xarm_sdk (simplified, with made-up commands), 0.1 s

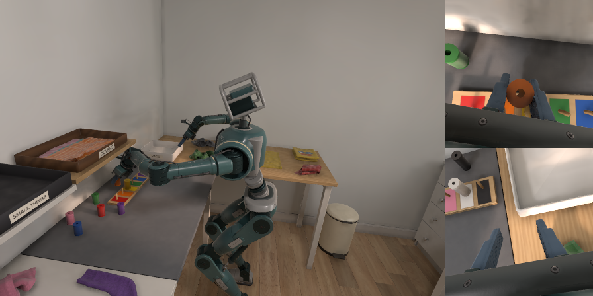R 449 -330 144, 58 1 -81, 1 -100 0, 52. L 659 142 75, 57 -8 -82, -14 -99 0, 29. Base. Camera -22 1230 732, 11 -93 -35, -99 -14 6
right.set_servo_cartesian([449.3, -330.5, 143.6, -179.8, -35.7, 0.7])
right.set_gripper_position(405)
left.set_servo_cartesian([658.8, 142.5, 74.9, -179.9, -34.9, -8.1])
left.set_gripper_position(227)
base.move(0.0, 0.0, 0.0)

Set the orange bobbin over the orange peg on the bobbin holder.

right.set_servo_cartesian([449.1, -330.3, 143.2, -179.8, -35.6, 0.7])
left.set_servo_cartesian([635.8, 157.2, 74.9, -179.9, -34.9, -7.1])
left.set_gripper_position(201)
base.move(0.0, 0.2, 0.0)
